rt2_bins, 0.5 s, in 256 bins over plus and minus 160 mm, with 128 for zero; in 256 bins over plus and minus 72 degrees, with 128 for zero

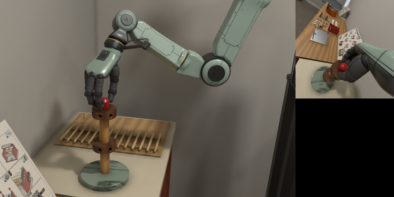R 551 201 291, 1 -1 -100, 40 92 0, 40, tips 19 27 148, 30 85 150, 8 86 150, -13 48 79. Camera 246 1213 712, 15 -92 -36, -98 -17 3

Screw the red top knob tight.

0 128 128 129 128 128 188 167 128 128 128 128 128 128 128 128 128 128 128 128
